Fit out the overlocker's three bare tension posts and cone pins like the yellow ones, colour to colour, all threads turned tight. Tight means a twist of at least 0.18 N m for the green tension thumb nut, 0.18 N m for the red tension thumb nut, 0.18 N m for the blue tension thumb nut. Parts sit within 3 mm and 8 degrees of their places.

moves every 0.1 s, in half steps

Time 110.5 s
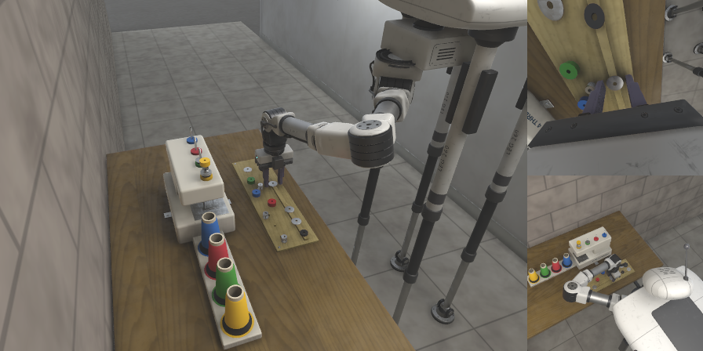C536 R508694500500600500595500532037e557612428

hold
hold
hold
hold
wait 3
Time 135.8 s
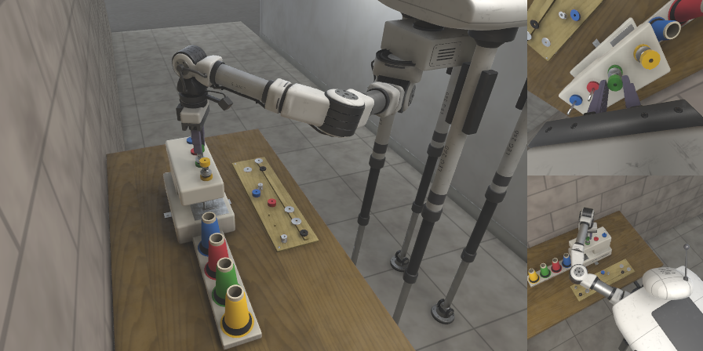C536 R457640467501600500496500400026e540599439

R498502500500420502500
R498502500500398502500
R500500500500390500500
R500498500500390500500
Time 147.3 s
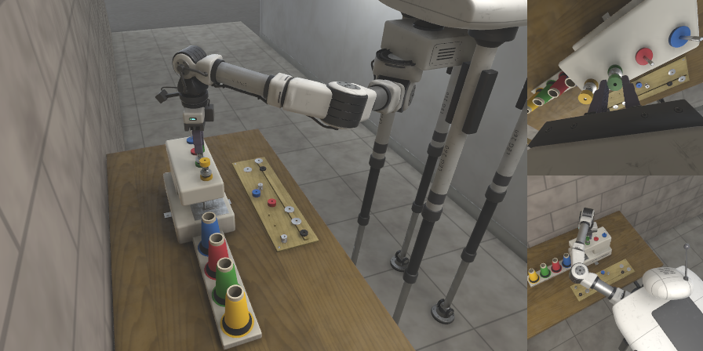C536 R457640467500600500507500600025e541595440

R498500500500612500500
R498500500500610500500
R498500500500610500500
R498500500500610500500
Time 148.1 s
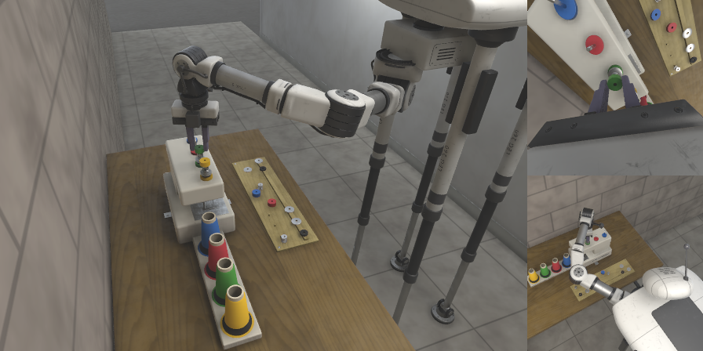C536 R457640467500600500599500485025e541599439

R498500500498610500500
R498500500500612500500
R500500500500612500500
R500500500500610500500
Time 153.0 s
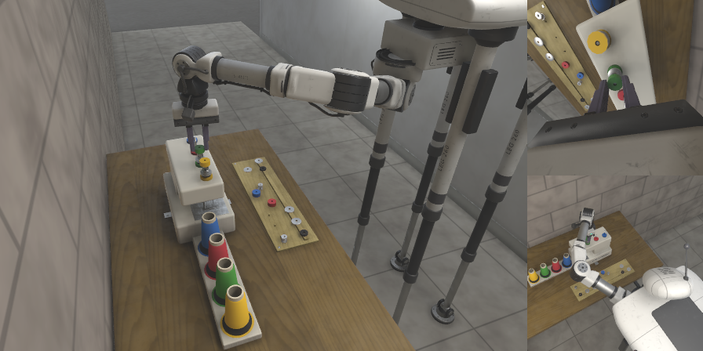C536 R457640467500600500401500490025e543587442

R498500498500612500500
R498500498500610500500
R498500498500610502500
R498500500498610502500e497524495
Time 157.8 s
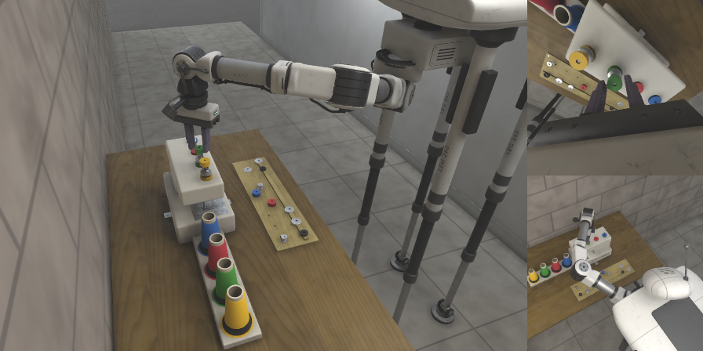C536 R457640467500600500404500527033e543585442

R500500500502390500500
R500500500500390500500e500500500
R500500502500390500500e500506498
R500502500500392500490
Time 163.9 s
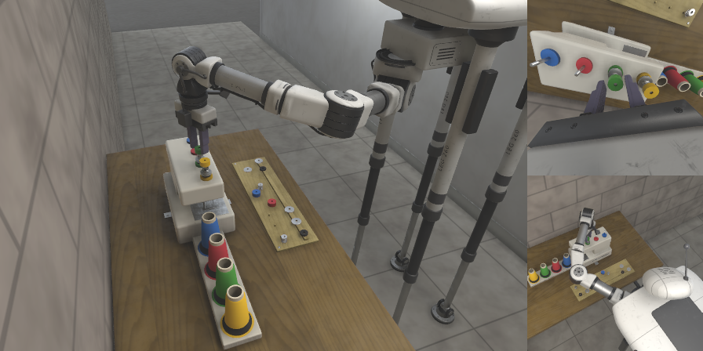C536 R457640468501600500572499431035e540600439

hold
hold
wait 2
R502484500e503478503
R502468502500498500500e508460507
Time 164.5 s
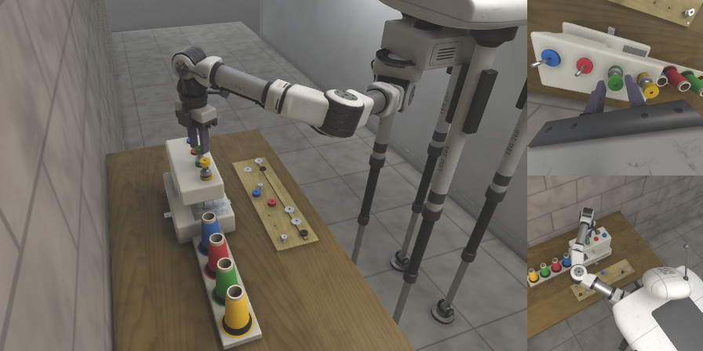C536 R457639467501600500572499431035e540598440

R511472512500492500500e509470502
R517488523500486500500e508484498
R523498530500484500500
R526504533500482500500
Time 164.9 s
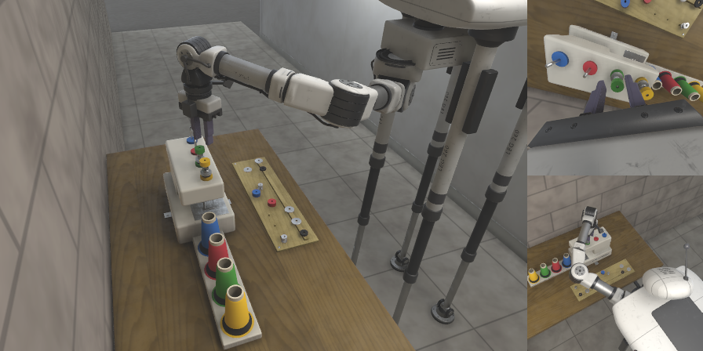C536 R460635472501600500578499437035e542593440

R531520540502478500500
R536538545502474500500
R542556554500468500500
R548566561500464500500
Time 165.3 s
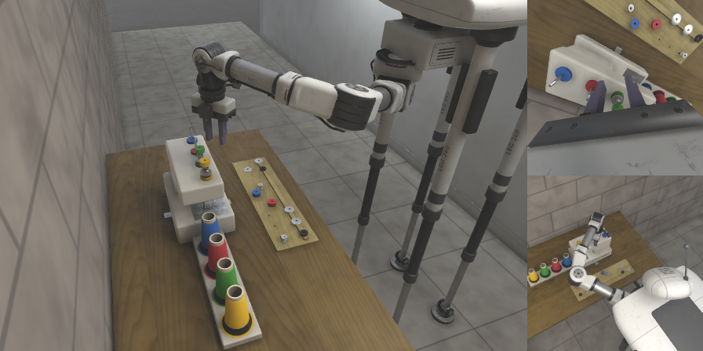C536 R468643482500600500589500454035e545595437

R551570565500462500500
R551572565502462500500
R551572565502462500500
R551572565500462500500
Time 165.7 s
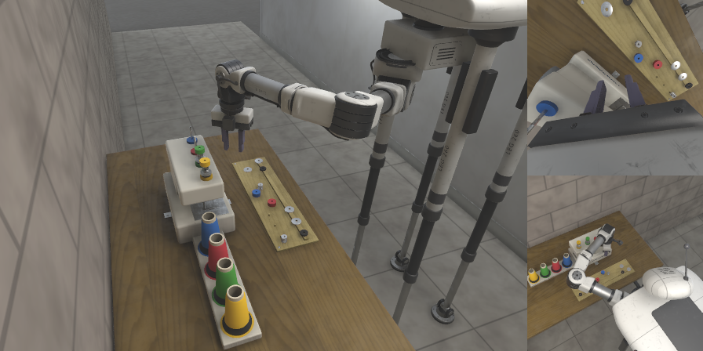C536 R479658495500600500598500480035e546599435

R551572565500464500500
R551572565502464500500
R549572565502462500500
R548570563500462500500
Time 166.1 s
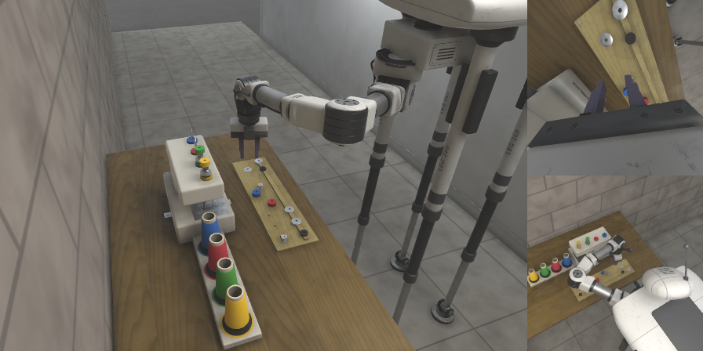C536 R490674509500600500600500508035e542603437

R545566558500466500500
R541556550500470500500
R530540536500478500500
R518526525502486500500
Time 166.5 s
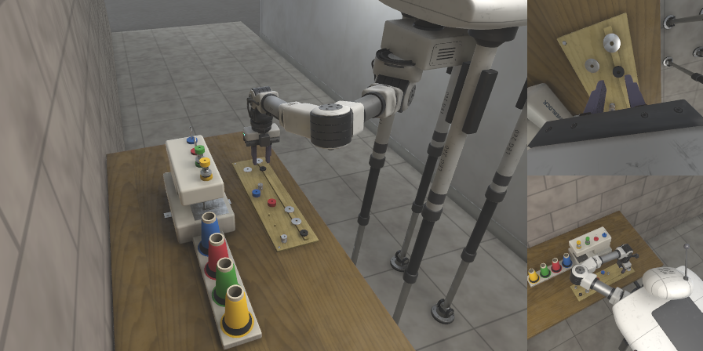C536 R499686520500600499596500529035e536608441

R508512510
R503504503500498500500
R500500500
hold
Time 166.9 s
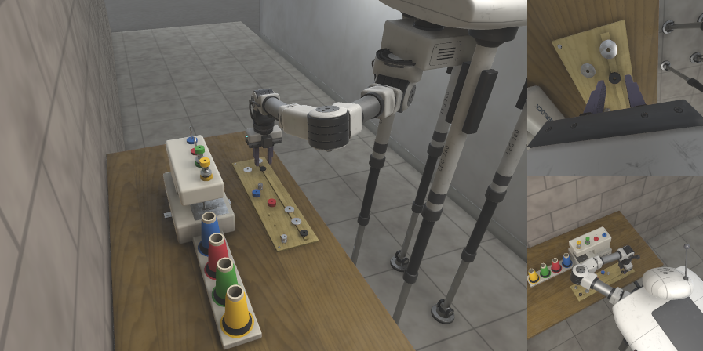C536 R500688522500600500595500532035e535609441

hold
R500514498
R499526496
R500528498
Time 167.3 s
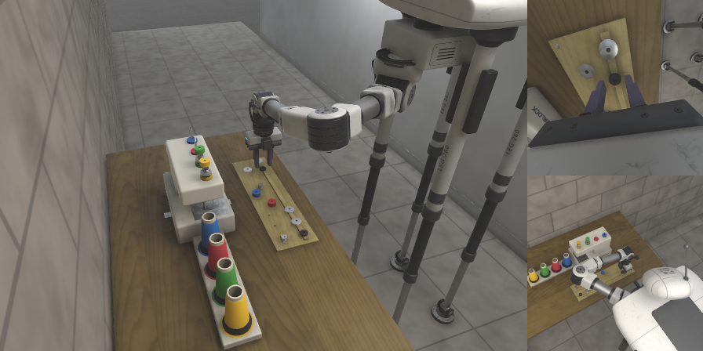C536 R500691521500600500595500532035e535611441

R498520500
R500510500
hold
R500500500
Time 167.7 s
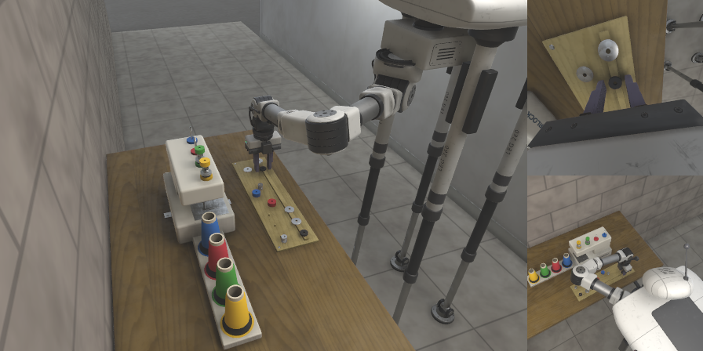C536 R499693521500600500595500532035e535612442

R500500500500500502465
hold
hold
hold
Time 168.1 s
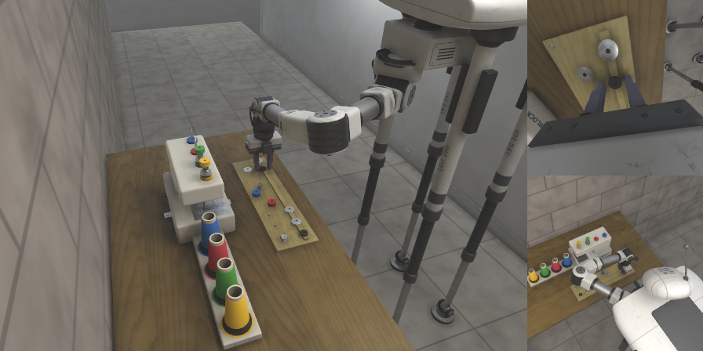C536 R500693521499600500595501532034e535612441

hold
hold
hold
hold
R495478497
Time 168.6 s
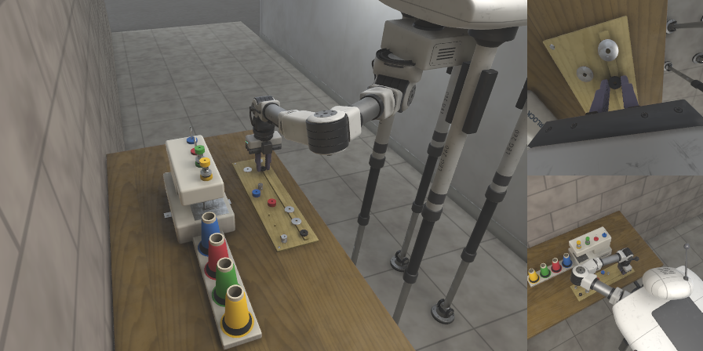C536 R500693521499600500595501532022e535612441

R485454489
R468436474
R451428461
R443424453
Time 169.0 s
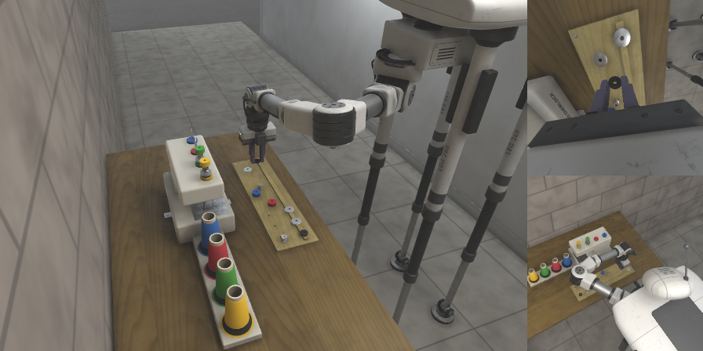C536 R493681516499600500595501532022e538605440

R442424451e517472492
R441424451e510476498
R441424451
R441424451
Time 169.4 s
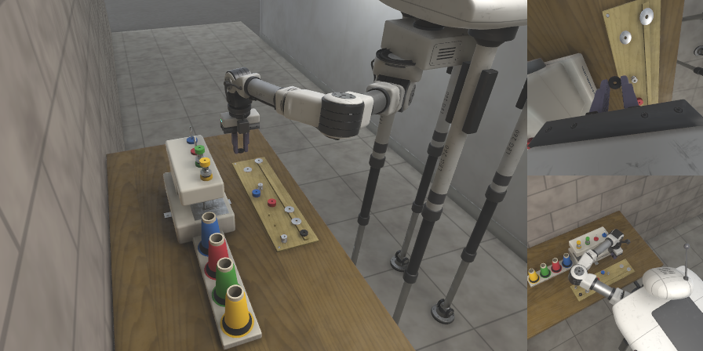C536 R480664506500600500595500532022e541599439

R442424451
R441424453
R441426453
R443428455
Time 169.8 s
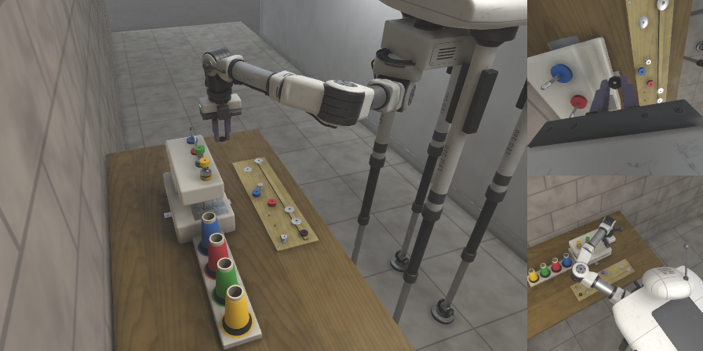C536 R467648495500600500595500532022e540593441

R448434458
R458450466
R467468472
R467484472
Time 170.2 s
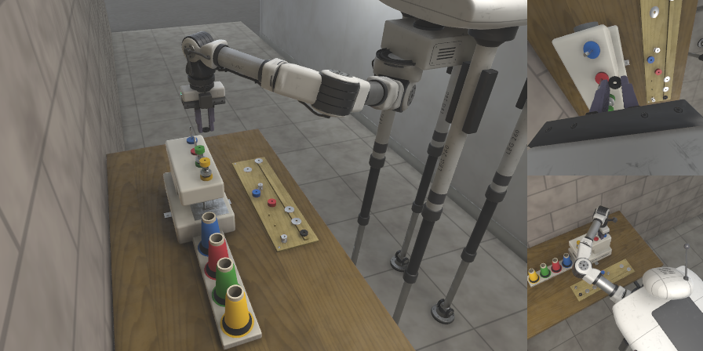C536 R458637488500600500595500532022e537590445

R463496469
R468510474
R481516486
R492512493
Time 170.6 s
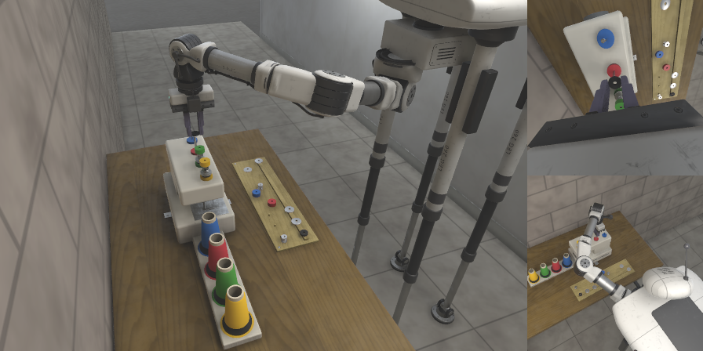C536 R452638483500600500595500532022e534591447

hold
hold
R500500500
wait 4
R500502500
R500504500
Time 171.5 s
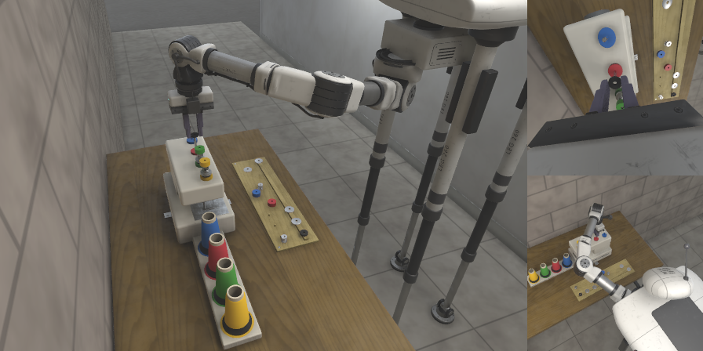C536 R451638482499600500595500532022e534591447

R500508500
R500510500
R500512500
R500512500
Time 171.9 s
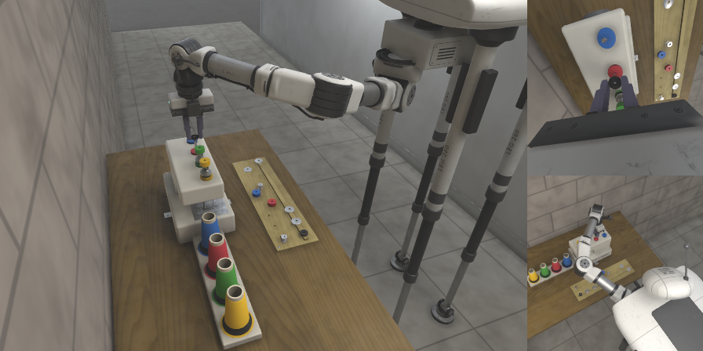C536 R451640482499600500595500532022e534592447

R500510500
R500510500
R500510500
R500512500
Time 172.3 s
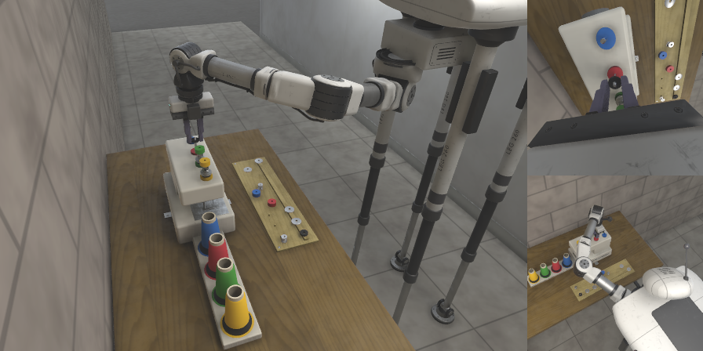C536 R451642482500600500595500532022e534593446

R500512500
R500510500
R500510500
R500510500
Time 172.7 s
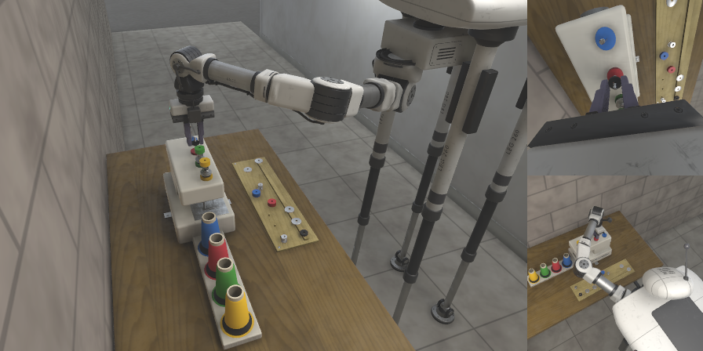C536 R451645482499600500595500532022e534594446

R500510500
R500510500
R500510500
R500510500
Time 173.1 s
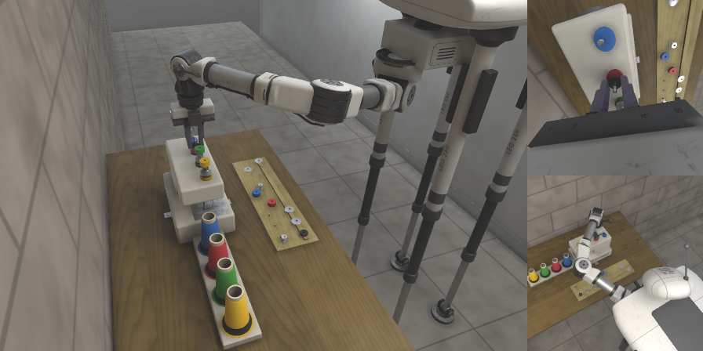C536 R451647482500600500595500532022e534595446

R500512500
R500512498
R500510498
R500508500
